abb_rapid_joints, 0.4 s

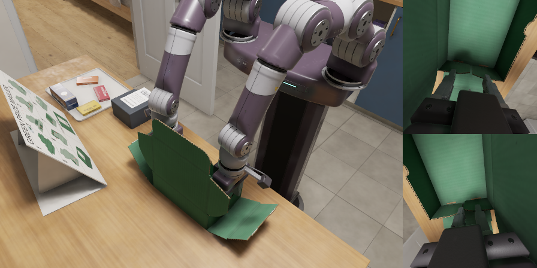R joints -11 43 41 65 -1 32 -78, 495 -107 898, 1 0 -100, 100 -2 1, 26. L joints -10 50 21 84 0 24 -81, 481 114 899, 0 0 -100, -100 1 0, 64. Torso joints 810. Base. Camera 930 385 1617, -56 -47 -68, -66 75 3
T_ROB_R: MoveAbsJ [-10.8,42.9,40.6,64.7,-0.6,31.5,-77.7], vmax, fine, tool0;
T_ROB_R: g_MoveTo 25.8;
T_ROB_L: MoveAbsJ [-10.1,50.1,20.8,84.5,-0.1,24.4,-80.6], vmax, fine, tool0;
T_ROB_L: g_MoveTo 64.1;
Set_torso [810.4];
Set_base [0.0,0.0,0.0];

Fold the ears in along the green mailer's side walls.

T_ROB_R: MoveAbsJ [-5.8,33.2,42.6,72.6,4.0,32.2,-64.4], vmax, fine, tool0;
T_ROB_R: g_MoveTo 25.9;
T_ROB_L: MoveAbsJ [-10.2,50.7,21.6,84.7,-0.4,22.9,-80.1], vmax, fine, tool0;
T_ROB_L: g_MoveTo 65.9;
Set_torso [809.2];
Set_base [-0.1,0.0,0.0];
